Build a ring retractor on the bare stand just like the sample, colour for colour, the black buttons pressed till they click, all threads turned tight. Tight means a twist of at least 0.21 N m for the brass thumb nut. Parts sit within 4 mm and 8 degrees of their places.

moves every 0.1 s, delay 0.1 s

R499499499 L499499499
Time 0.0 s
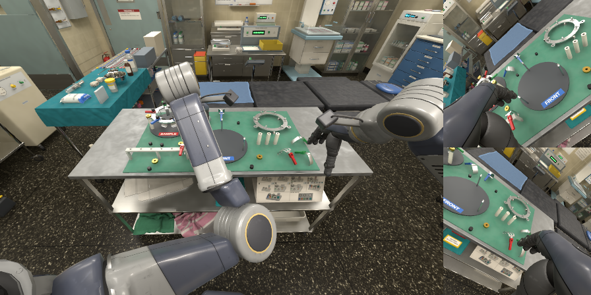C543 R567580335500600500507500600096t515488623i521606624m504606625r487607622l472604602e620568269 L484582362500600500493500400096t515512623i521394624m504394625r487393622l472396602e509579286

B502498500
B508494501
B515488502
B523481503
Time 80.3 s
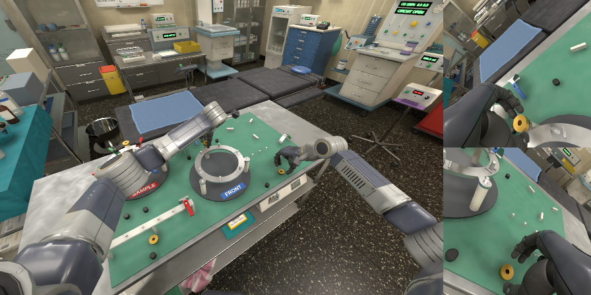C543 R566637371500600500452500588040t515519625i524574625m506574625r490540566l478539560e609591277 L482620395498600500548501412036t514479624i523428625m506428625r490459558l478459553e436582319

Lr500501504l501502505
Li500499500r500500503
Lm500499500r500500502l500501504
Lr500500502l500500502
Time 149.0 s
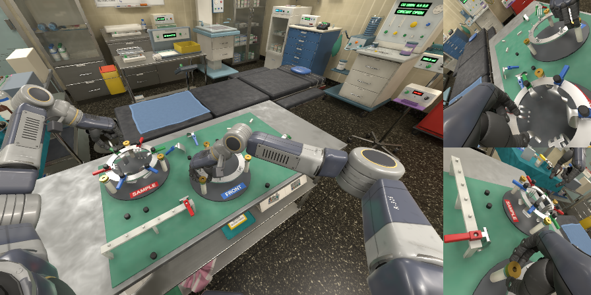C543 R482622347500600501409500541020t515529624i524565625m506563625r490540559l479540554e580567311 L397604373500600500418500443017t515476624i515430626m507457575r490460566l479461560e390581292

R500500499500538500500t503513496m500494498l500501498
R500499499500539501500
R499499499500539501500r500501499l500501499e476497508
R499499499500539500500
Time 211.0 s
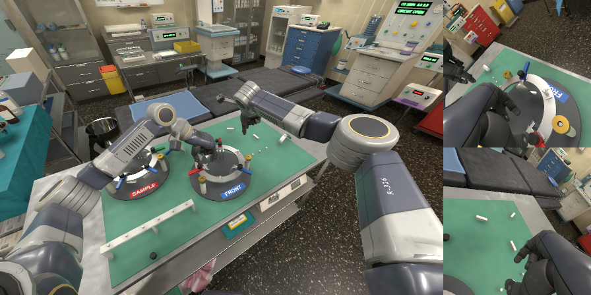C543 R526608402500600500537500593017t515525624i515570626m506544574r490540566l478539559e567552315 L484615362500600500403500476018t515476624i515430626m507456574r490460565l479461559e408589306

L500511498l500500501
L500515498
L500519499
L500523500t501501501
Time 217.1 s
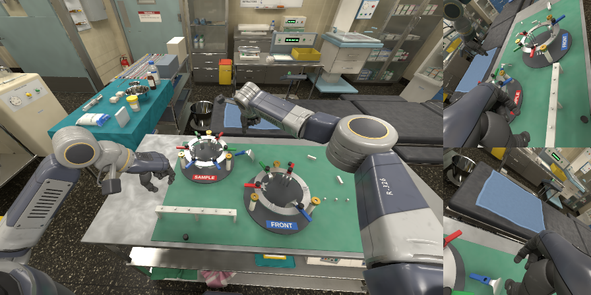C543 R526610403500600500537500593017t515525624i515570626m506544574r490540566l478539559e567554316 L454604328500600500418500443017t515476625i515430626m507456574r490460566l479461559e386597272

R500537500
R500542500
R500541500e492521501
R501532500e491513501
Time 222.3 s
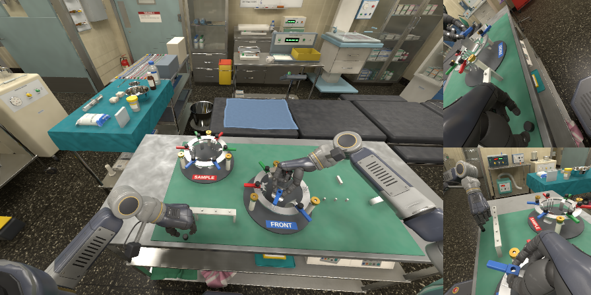C543 R545619327464576447417500556004t515533624i516559625m507545562r490543556l478542551e614590271 L468643308500600500401500486017t515476625i515430626m507456574r490460566l479461559e398616249

R493512491
R498503497
hold
hold
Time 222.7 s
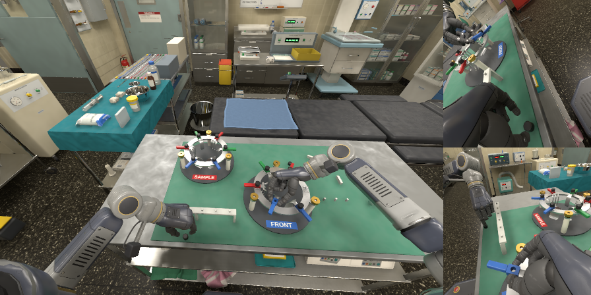C543 R543623325464576447417500556004t515533624i516559625m507545562r490543556l478542551e613592269 L468643308500600500401500486017t515476625i515430626m507456574r490460566l479461559e398616249

hold
hold
L499500499
R499500499 L498500499
hold
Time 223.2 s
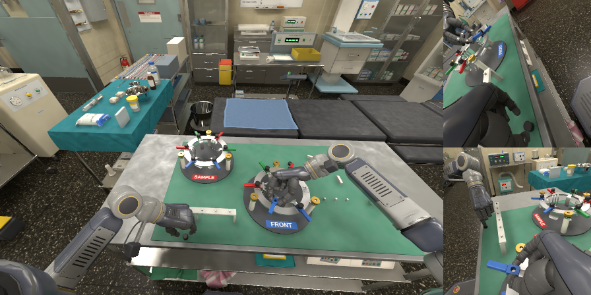C543 R543622325464576447417500556004t515533624i516559625m507545562r490543556l478542551e613592269 L468643308500600500401500486017t515476625i515430626m507456574r490460566l479461559e398616249

hold
hold
R499499499503502498500
R499498499505503495500
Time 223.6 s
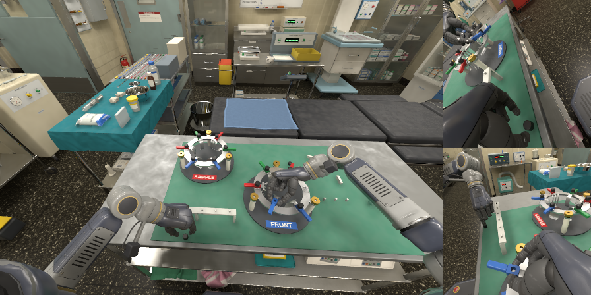C543 R543623325464577447417500556004t515533624i516559625m507545562r490543556l478542551e614592268 L467643308500600500401500486017t515476625i515430626m507456574r490460566l479461559e398616249

R499498498505503494500
R499499498505503495500
R499499498
hold
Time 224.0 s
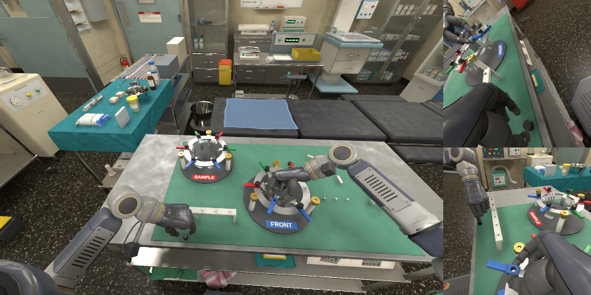C543 R543623326468583455420502560004t515533624i516559625m507545562r490543556l478542551e615590266 L467643308500600500401500486017t515476625i515430626m507456574r490460566l479461559e398616249

hold
R500503499 L500506499
R500507499499500500500 L501512499t500495500i500505500
R500509499 L501514499t500491500i500509500
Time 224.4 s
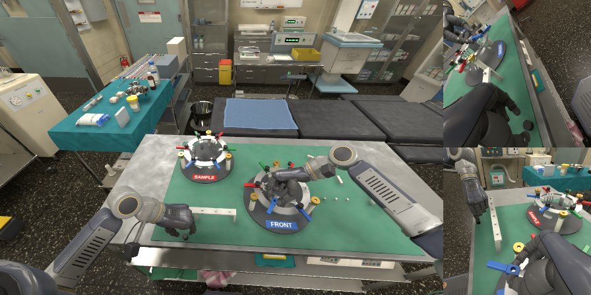C543 R543624325468583454420502560004t515533624i516559625m507545562r490543556l478542551e615591266 L467645308500600500401500486017t515475625i515431626m507456574r490460566l479461559e399617248

R500509499t501510498i501490497 L500513499t500494499i500506499
R500510499t500503499i500497499 L499508499t500498500i500503500
R500511499t500499500i500501500 Lt500499499i500503499
Rt500498500i500502500 L500500499t500493498i501508498m500500499r500500499l500500499
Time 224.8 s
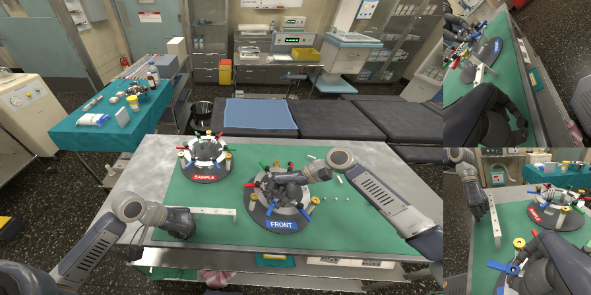C543 R543628325468583454420502560005t515532624i516560625m507545562r490543556l478542551e614594266 L468650308500600500401500486007t515469624i515437626m507456574r490460566l479461559e399617247

R500502499t500497500i500503500 Lt501488496i502513496m500500497r500500497l501500497
Rt500496500i500504500 Lt501486496i502513496
Rt499492500i499508500m500499505r500498504l501498502 Lm500500497r500500497l501499497
Rt499491500i499509500m500499504r500499504l501497503 Lm500500497r500500497
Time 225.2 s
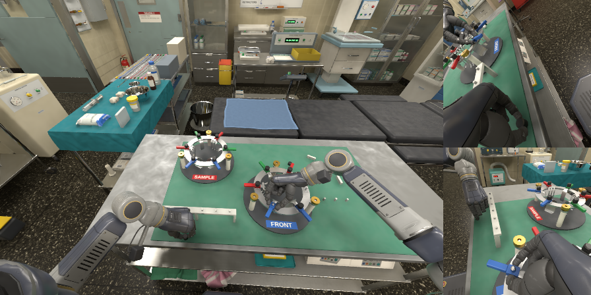C543 R543629326468583454420502560009t516530624i516563625m507545563r490543556l478542551e614594266 L468650308500600500401500486004t516467624i516440625m507456571r490460563l479461557e399617247

R500498499t499492501i499509501m500499509r500498507l500499504 L500498499m500500497l500500498
R500488499i499508501r500500504l500499503e504491502 L501489500m500500497r500500497l500500498
R503476499501501499500t500499500m499500506r500500503 L506478501500499500500
R516466501502504498500t500503500i500498500r500500502l501500502 L519469503500498500500m500500497r500499497l500499498
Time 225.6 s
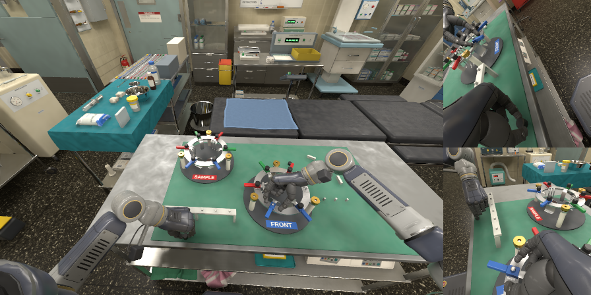C543 R543626325468583454420502560022t515521625i515573625m507543572r490541563l478539556e615591266 L468647308500600500401500486004t516467624i516440625m507456568r490460560l479460554e399617249

R531462502503507498500i500496500r500500502l501500502 L533465506500497500500
R547473503504510497500r500500502e514484477 L546468509501495500500m500500497l500499498
R558490504505512496500l500500502e512489471 L553474511501494500500m500500497r499499498
R562502505505513495500r500499501e508495470 L556478512500495500500e524490565
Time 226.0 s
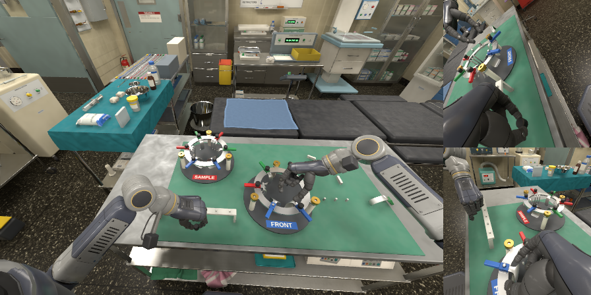C543 R559613327467587463428502570018t515524625i515570625m506543574r490541565l479539558e621584256 L484633312500600500402500480004t516467624i516440625m507456564r490459557l478459552e405617273

R562508505505513495500r500499501e504499473 L557481513500495499500e530484563
R562510505505513494500e503499476 L557483513501494499500e536482558
R561510505505513493500e502499481 L557483512501494499500e541481552
R560510505505513493500e501498485 L557483512501494499500e546478546
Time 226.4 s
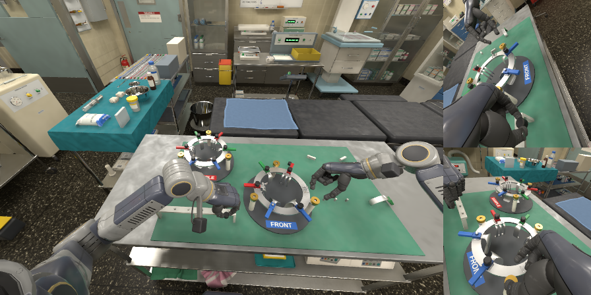C543 R586617330468592476444502583018t515524625i515570625m506543574r490540566l478539559e622584245 L509624317499600500404499472004t516467624i516440625m507456563r490458556l478459551e420609298

R560510505505513493500e501498489 L557484513500494499500e548477538
R560510505504513493500e501497493 L555488513500494499500e548478529
R560510505503513493500e501497498 L550495511501495500500
R559510505503513492500e501497501 L535505508501496500500
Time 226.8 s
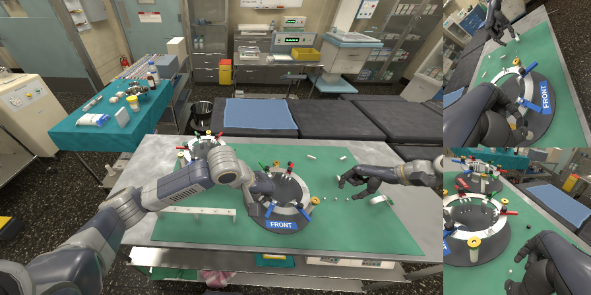C543 R613622333473596488462501592018t515524625i515570625m506543574r490540566l478539559e622583242 L533619323499600499407499464004t516467624i516440625m507456563r490458556l478459551e441600312

R559510506503513492500e501496505 L520512506
R558510506503513492500e501496509 L507510503501499499500
R558510506502513492500e501495514
R556511506502513492500e501495517
